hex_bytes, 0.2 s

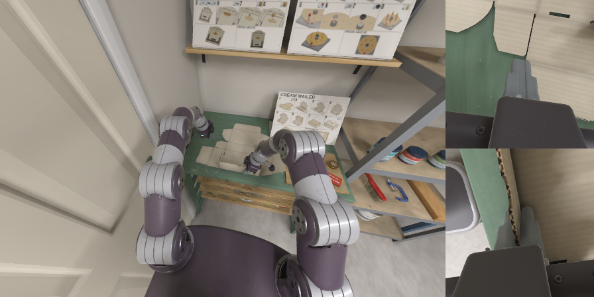R 128 705 454, -27 96 10, 23 -4 97, 7. L -60 635 643, 36 91 19, -22 28 -94, 0. Base. Camera 733, 0 75 66, 100 0 0

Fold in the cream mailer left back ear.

7EF80479F80F9187F1FFE6C2700914867809823FFF800800800
